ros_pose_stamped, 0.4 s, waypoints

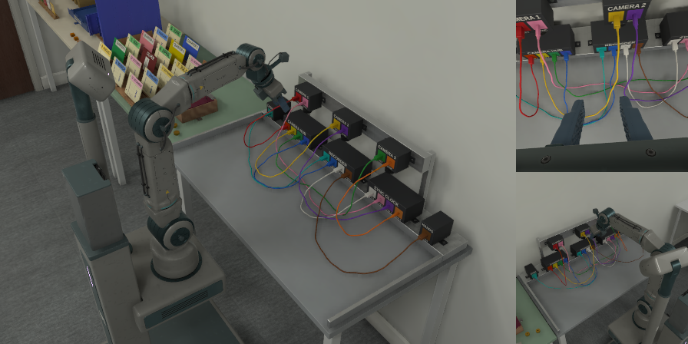R 506 60 347, 49 0 -87, 0 -100 0, 41. Base. Camera -368 -1210 1279, 41 67 -62, 84 -54 -2
pose: {position: {x: 0.5064, y: 0.0604, z: 0.3465}, orientation: {x: -0.967, y: 0.002, z: -0.253, w: 0.001}}
gripper: {position: 0.0405}
base: {forward: 0.0000, left: 0.0000, turn_left: 0.000}

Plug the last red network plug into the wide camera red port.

pose: {position: {x: 0.5042, y: 0.0570, z: 0.3605}, orientation: {x: -0.968, y: -0.002, z: -0.251, w: -0.004}}
base: {forward: -0.0002, left: 0.0000, turn_left: 0.001}
